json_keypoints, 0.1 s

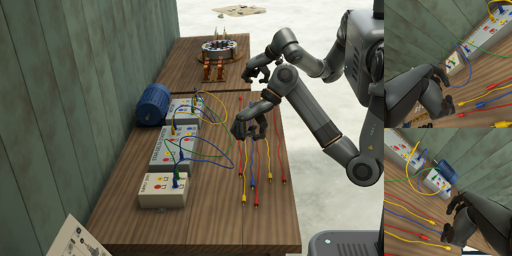R 439 -238 158, 2 -22 -97, 97 -24 8, 11, tips 17 27 107, 26 65 108, 6 44 75, -13 41 67. L 467 234 162, 4 26 -97, -97 -23 -10, 10, tips 17 -28 108, 26 -65 109, 6 -44 75, -13 -40 67. Base. Camera 445 1353 814, 15 -87 -47, -99 -12 -10
{"right": {"points": [436.3, -211.2, 274.7, 424.4, -234.3, 156.6, 454.1, -241.6, 159.0], "thumb": [17.3, 27.3, 107.1], "index": [25.6, 65.0, 108.5], "middle": [5.6, 43.8, 75.0], "ring": [-13.1, 40.6, 66.7]}, "left": {"points": [462.6, 202.7, 277.5, 452.5, 230.2, 160.1, 481.2, 237.1, 163.0], "thumb": [17.4, -27.9, 107.7], "index": [25.6, -64.6, 109.0], "middle": [5.6, -43.6, 74.8], "ring": [-13.1, -40.0, 66.8]}, "base": [0.0, 0.0, 0.000]}

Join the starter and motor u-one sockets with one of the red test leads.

{"right": {"points": [409.7, -250.3, 250.2, 397.6, -289.8, 136.5, 427.3, -296.8, 139.9], "thumb": [17.5, 27.4, 107.0], "index": [25.4, 65.0, 108.5], "middle": [5.6, 43.9, 75.1], "ring": [-13.4, 40.0, 66.2]}, "left": {"points": [426.8, 178.7, 261.7, 416.2, 221.2, 149.0, 445.0, 227.7, 152.6], "thumb": [16.6, -27.4, 107.7], "index": [25.3, -64.6, 109.0], "middle": [5.6, -43.7, 74.7], "ring": [-13.3, -40.0, 66.9]}}
